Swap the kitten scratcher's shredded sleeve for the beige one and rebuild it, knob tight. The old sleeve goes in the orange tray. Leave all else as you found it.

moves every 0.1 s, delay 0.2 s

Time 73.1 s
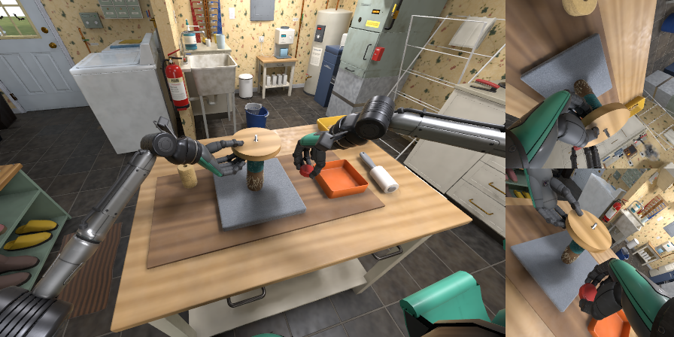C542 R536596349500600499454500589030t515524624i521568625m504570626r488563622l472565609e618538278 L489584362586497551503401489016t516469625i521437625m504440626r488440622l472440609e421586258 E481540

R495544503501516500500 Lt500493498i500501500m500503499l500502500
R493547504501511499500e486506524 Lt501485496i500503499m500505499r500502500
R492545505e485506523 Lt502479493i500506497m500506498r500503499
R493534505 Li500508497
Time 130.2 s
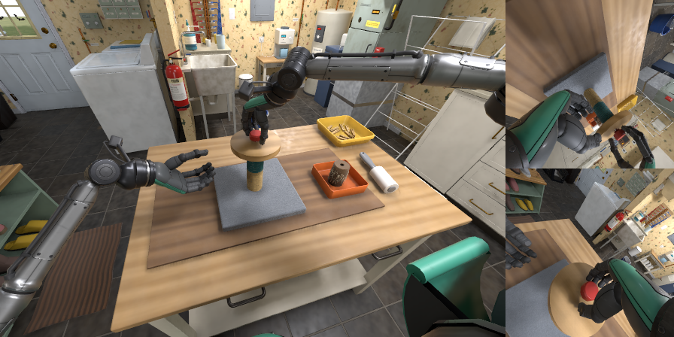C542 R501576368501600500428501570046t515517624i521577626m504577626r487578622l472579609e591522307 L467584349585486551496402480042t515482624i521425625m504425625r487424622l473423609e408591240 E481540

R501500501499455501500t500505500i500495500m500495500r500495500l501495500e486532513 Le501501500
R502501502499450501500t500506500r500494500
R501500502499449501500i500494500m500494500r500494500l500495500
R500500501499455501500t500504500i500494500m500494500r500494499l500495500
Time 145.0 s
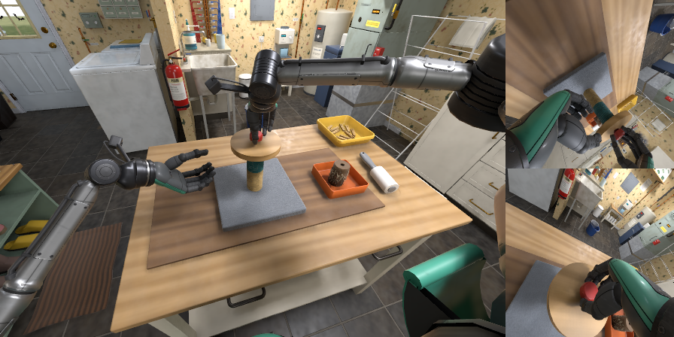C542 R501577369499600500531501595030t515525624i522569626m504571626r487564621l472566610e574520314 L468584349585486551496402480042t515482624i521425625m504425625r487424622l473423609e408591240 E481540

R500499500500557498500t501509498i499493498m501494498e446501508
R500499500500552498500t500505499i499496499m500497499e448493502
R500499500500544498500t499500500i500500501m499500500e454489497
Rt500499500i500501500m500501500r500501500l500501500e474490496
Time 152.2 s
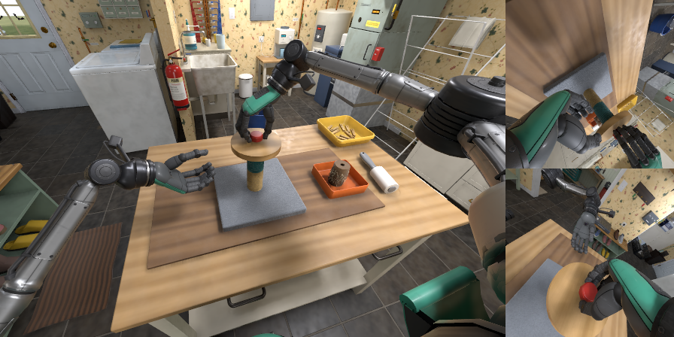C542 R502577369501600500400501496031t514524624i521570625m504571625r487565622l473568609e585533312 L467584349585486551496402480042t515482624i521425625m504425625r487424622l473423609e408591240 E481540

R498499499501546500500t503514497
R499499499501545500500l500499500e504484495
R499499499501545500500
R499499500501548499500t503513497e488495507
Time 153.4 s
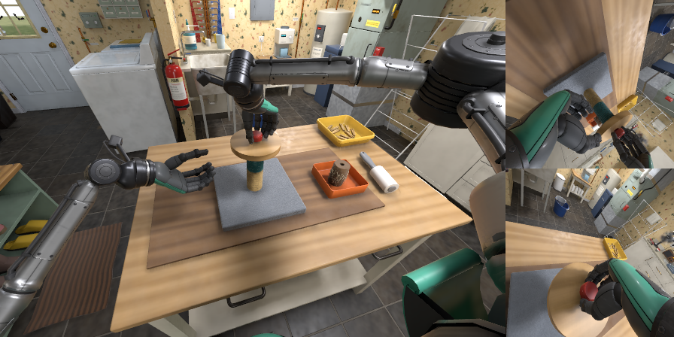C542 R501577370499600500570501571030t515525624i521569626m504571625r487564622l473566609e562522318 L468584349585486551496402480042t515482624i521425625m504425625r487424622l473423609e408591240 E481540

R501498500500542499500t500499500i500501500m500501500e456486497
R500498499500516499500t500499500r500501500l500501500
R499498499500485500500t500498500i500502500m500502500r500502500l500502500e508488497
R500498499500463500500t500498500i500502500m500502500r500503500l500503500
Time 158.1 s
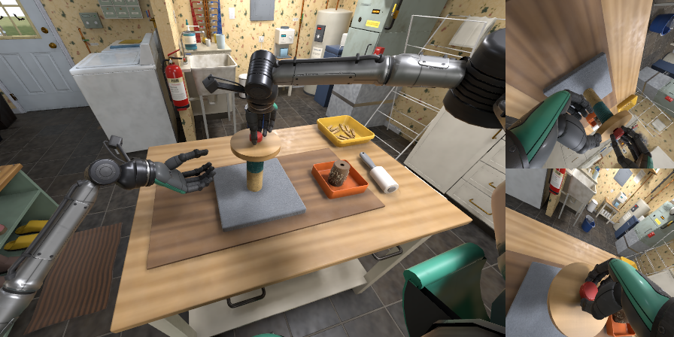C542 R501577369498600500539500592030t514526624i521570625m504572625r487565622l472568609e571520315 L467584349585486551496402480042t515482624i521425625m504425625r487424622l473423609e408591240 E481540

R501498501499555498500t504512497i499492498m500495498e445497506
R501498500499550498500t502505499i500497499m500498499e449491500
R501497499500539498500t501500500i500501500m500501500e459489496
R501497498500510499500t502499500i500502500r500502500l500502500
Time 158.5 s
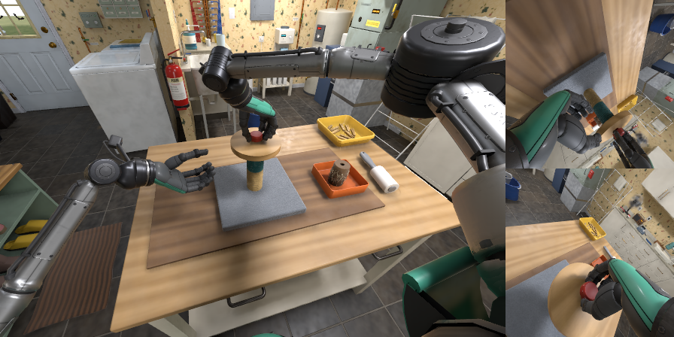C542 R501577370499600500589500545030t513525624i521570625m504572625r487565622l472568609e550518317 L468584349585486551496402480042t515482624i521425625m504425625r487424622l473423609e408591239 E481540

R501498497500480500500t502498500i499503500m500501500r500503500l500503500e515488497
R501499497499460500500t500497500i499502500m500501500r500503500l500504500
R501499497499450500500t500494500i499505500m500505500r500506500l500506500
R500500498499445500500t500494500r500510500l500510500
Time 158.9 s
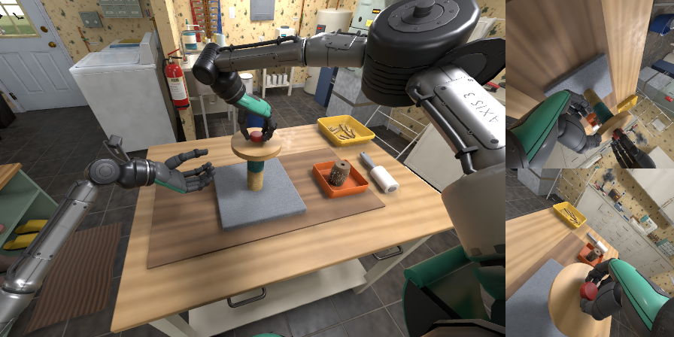C542 R501577370500600500585500552036t514523624i521573625m504574625r487568622l472570609e553513316 L467584349585486551496402480042t515482624i521425625m504425625r487424622l473423609e408591240 E481540

R500500498500444501500t501495500i500503500m500502500l500508500
R500500498500444501500e553505487
R501499498499445501500
R501499498499447500500
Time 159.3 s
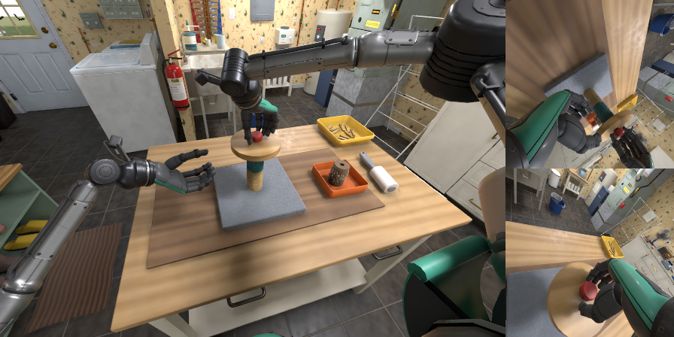C542 R501577369500600500529500596045t514517624i521577625m504578626r487577622l472579609e574513312 L468584349585486551496402480042t515482624i521425625m504425625r487424622l473423609e408591240 E481540

R501500499500448501500e534514487
R501500500500451501500
R502499501500455501500
R502500501499457501500
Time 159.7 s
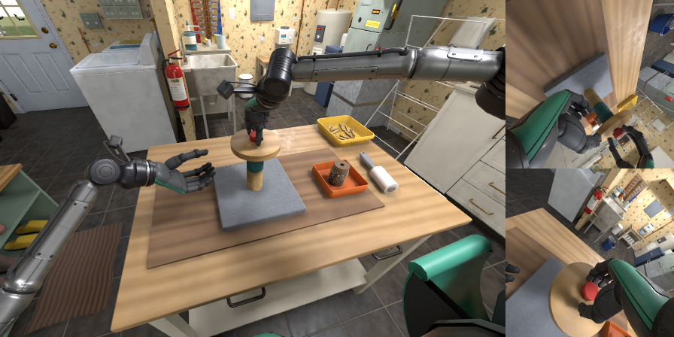C542 R501577368501600500452500588046t515517624i521577625m504578626r487578622l472580609e589519307 L467584349585486551496402480042t515482624i521425625m504425625r487424622l473423609e408591240 E481540

R502500501499458501500
R501500501499457501500e494529510
R501500501499454501500t500505500i500495500m500494499r500495500l500495500
R502502501498449501500
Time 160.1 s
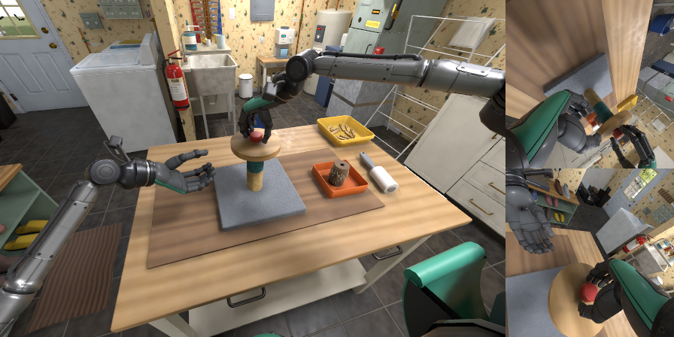C542 R501576368501600501406500534046t515517624i521577625m504578626r487578622l472580609e589527309 L468584349585486551496402480042t515482624i521425625m504425625r487424622l473423609e408591240 E481540

R500499502499450501500i500495500m500495500r500495500
R499500501499456501500t500503500i500496500m500496500r500495500l500495500
R500500500499469500500t500503500i500496500m500496500r500495500l500495500
R500500499499486500500t500498500i500496500m500495500r500495500l500495500
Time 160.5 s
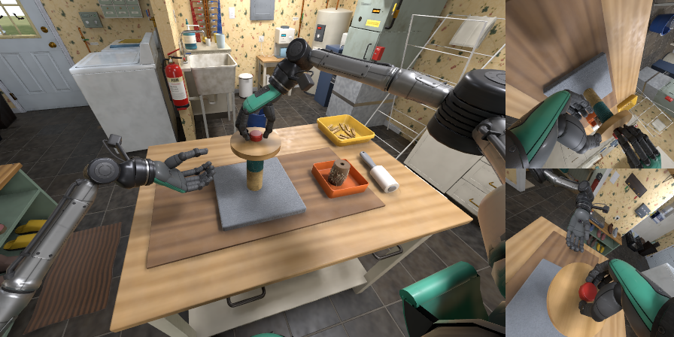C542 R502576369500600501404500471036t515521624i521572625m504572625r487573622l472575609e575533316 L468583348585487551496402480042t515482624i521425625m504425625r487424622l473423609e408591240 E481540

Ri500501500m500496500r500495500l500495500
Rt500506500i500498500m501500500
Rt501513498i500495499m501499499
Rt501510499i500496499
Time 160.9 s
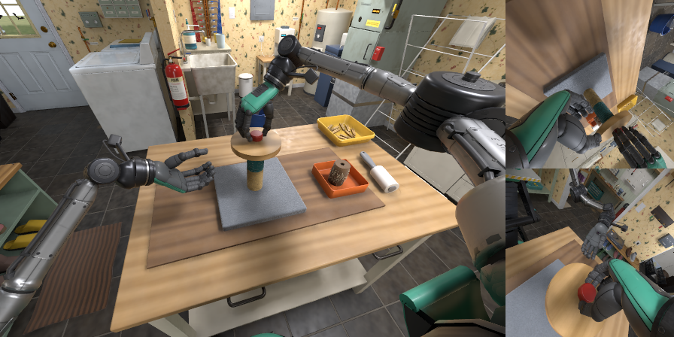C542 R502576369499600500412499453034t515520624i521570625m504568625r487565622l472568609e571534317 L468583348585486551496402480042t515482624i521425625m504425625r487424622l473423609e408591240 E481540

Rt501511498i500494499m500496499
R500500499500501500500t501517495i499490497m500494498
R500501499500503500500t501519495
R500502499500503500500t502521494i499488497m500492498r500498500l500498500
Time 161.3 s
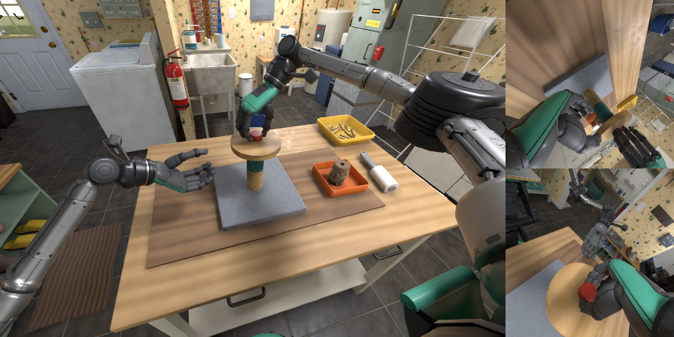C542 R502576369499600500412499453031t515523624i521569625m504569625r487565622l472567609e571534317 L468584348585486551496402480042t515482624i521425625m504425625r487424622l473423609e408591240 E481540

R500502500500504500500t503523494i499488497
R500503500500508499500t503525493i499486497m501491498
R500503499500512499500t504527492i499485496m501491497
R500503499500514500500
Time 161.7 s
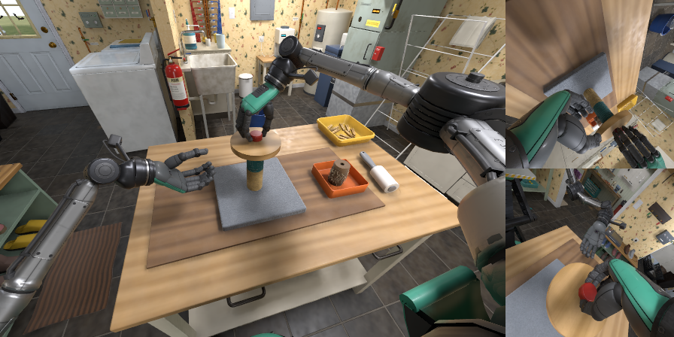C542 R502576369500600500408500460030t514524624i521568625m503568625r487563622l472565609e573534317 L468583349585486551496402480042t515482624i521425625m504425625r487424622l473423609e408591240 E481540

R500503500500515500500
R500503499500516500500t505528491e515495494
R500503499500518500500
R500503499500523500500
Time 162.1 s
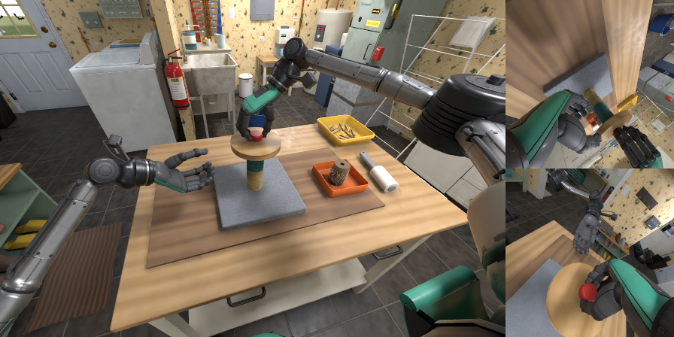C542 R502576369500600500402500478029t514523624i521568625m504568625r487563622l472565609e580533314 L468584349585486551496402480042t515482624i521425625m504425625r487424622l473423609e408591240 E481540

R499503499500527500500
R499503499499528500500
R499503499499528500500
R499503499500528499500
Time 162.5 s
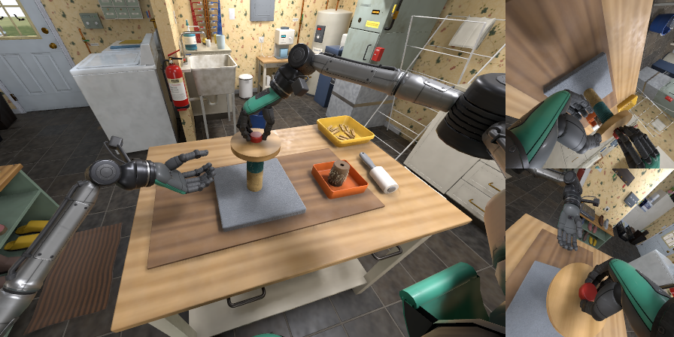C542 R501577369499600500402499518029t513524624i521568625m504569625r487563622l472565609e587532311 L467584349585486551496402480042t515482624i521425625m504425625r487424622l473423609e408591240 E481540

R499503498500528499500e509490493 Le500501500
R499503498500528500500t506527492
R499503498500529500500
R499503498500529499500
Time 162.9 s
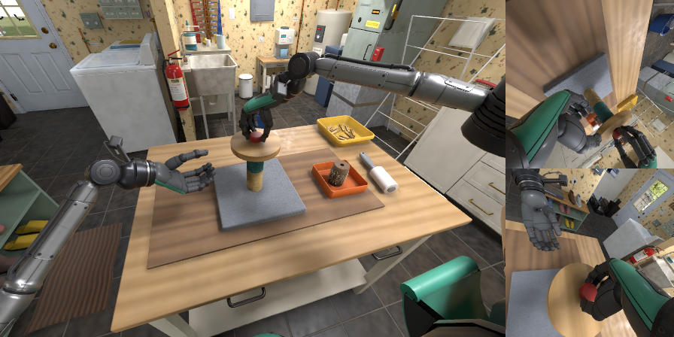C542 R501577369499600500414499552029t513524624i521568625m504569625r487563622l472565609e591528308 L467584349585486551496402480042t515482624i521425625m504425625r487424622l473423609e408592240 E481540

R499503498500528499500
R499502498500528500500e493492503
R499502499500528500500
R499502499500528499500
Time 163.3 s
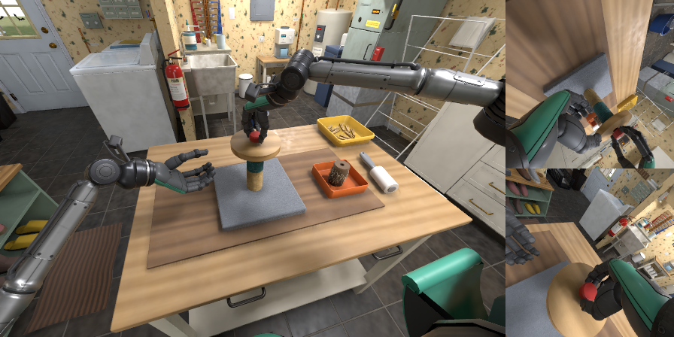C542 R501577369499600501447499585029t514525624i521569625m504570625r487563622l472565609e590525308 L467584349585486551496402480042t515482624i521425625m504425625r487424622l473423609e408591240 E481540

R498502499499528499500
R498502499499529499500e480492509
R499502499500529500500
R499502499500528499500
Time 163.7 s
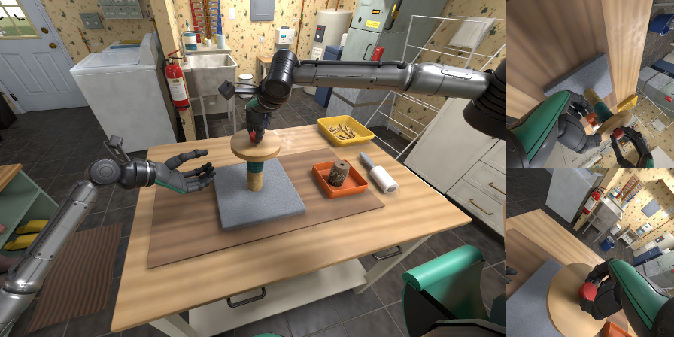C542 R501577369499600500481500598029t515525624i521569625m504570625r487563622l472565609e584522311 L467584349585486551496402480042t515482624i521425625m504425625r487424622l473423609e408592240 E481540

R498502499500528499500
R498502499500528500500e473495509
R498502500500528500500
R499502500499528499500t508525492i499483495m500488496
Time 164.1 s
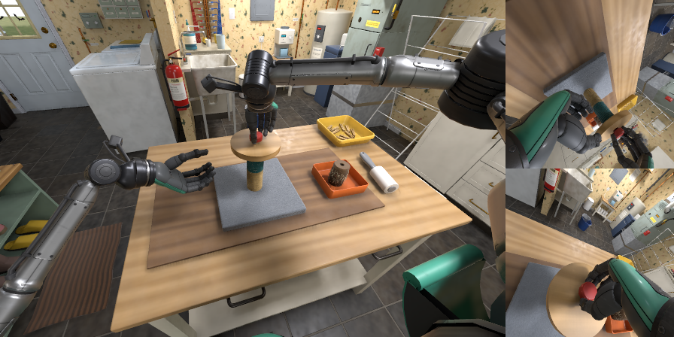C542 R501577369499600501528499596029t513526624i521570625m504570625r487563622l472565609e574520314 L467584349585486551496402480042t515482624i521425625m504425625r487424622l473423609e408591240 E481540

R500502499499528499500
R500500499500494500500t515525492m500486496
Rt518525492
R502499499
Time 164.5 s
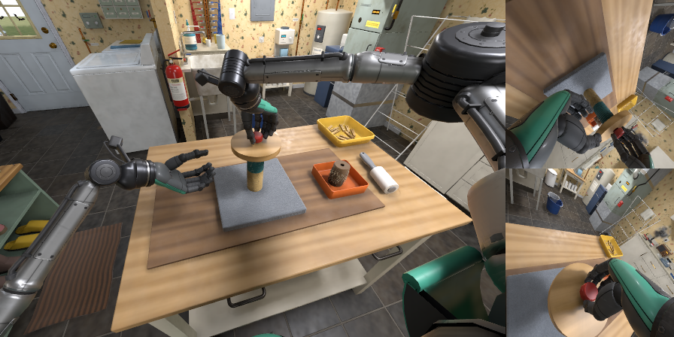C542 R501577369500600501547499588029t508525623i522568625m503571626r487563622l472565609e569521316 L468584349585486551496402480042t515482624i521425625m504425625r487424622l473423609e409591239 E481540

hold
Rt512527491m501489496
Rt509519495i498489497m500492498
Rt498504499i500497499m500497499
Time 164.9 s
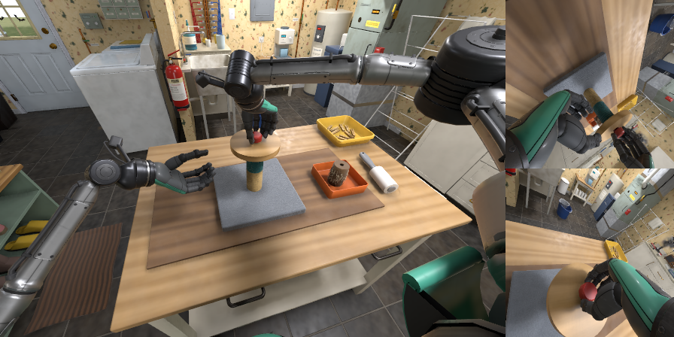C542 R501577369500600501541499591028t518526624i522568625m503570626r487563622l472565609e571521316 L468584349585486551496402480042t515482624i521425625m504425625r487424622l473423609e408591240 E481540

Rt495498500i500501500m500501500r500501500l500501500
R500500499t495497500i500502500r500502500l500502500
Rt496497500i500502500m501501500r500503500l500503500
Rt498497500i500503500m500502500r500503500l500503500
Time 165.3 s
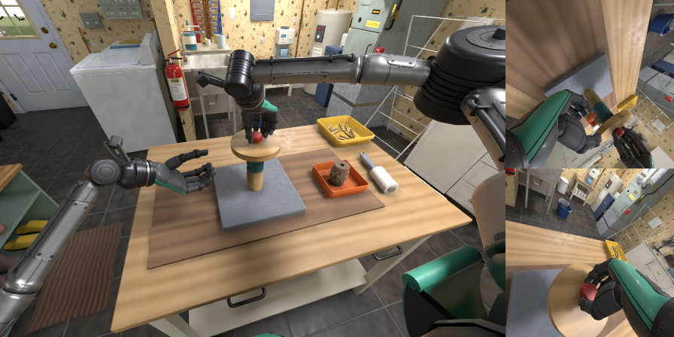C542 R500577369500600501541499591032t515523624i522570625m503572626r487564622l472566609e570521316 L467584349585486551496402480042t515482624i521425625m504425625r487424622l473423609e408591240 E481540

Rt500494500i500506500m500506500r500508500l500508500
Rt501490500i499511500m500512499r501511500l500516500
R500497500t502489500i499511500m501511499r500516500l500517500 L498500498
R500487500r500512500e500492498 L491500491
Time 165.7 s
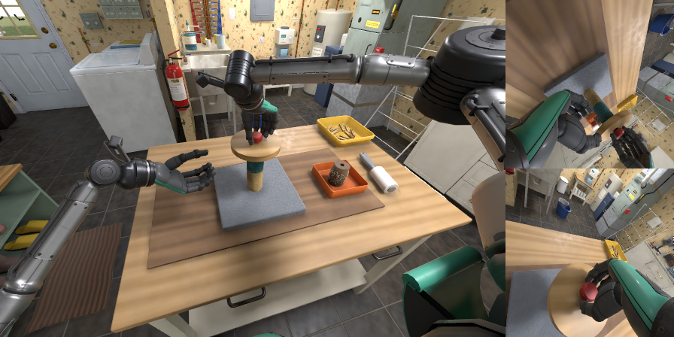C542 R500577369500600501542499591046t513517624i522577625m503578626r487572622l472576610e570521316 L467584349585486551496402480042t515482624i521425625m504425625r487424622l473423609e408591240 E481540

R502477499501500501500m500502500r500508500e504489496 L483499483
R508472492505496501500e517490492 L476499476
R517472486509493501500e531493487 L473499473
R523479483512491502500e541498482 L478500476
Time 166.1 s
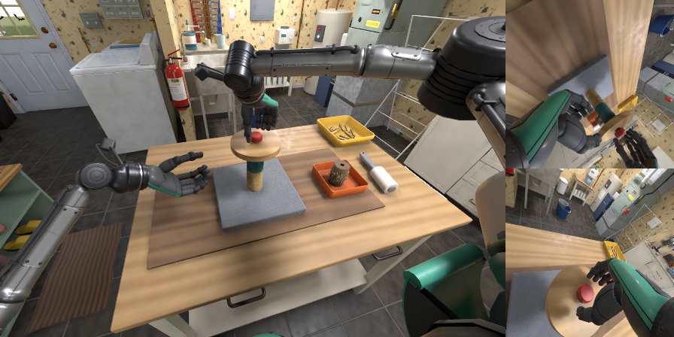C542 R502569368499600504539497592060t515509624i521584625m504585625r487585622l472587609e574518314 L461584342585487551496402480042t515482624i521425625m504425625r487424622l473423609e404592232 E481540

R526489482513489503500 L486500484
R526494482513488503500 L494500493
R526494483513489503500
R524494484512490503500
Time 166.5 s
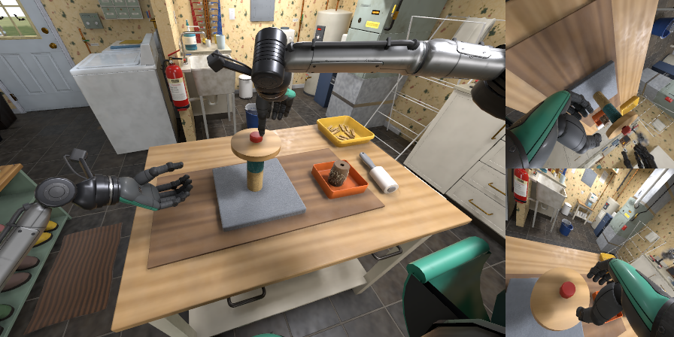C542 R512562362493597523525480595060t515509624i521584625m504585625r488585622l472587609e593519305 L454584335585487551497402480042t515482624i521425625m504425625r487424622l473423609e399591225 E481540

R521495484511491502500
R516496487508493502500
R511497491505495501500
hold
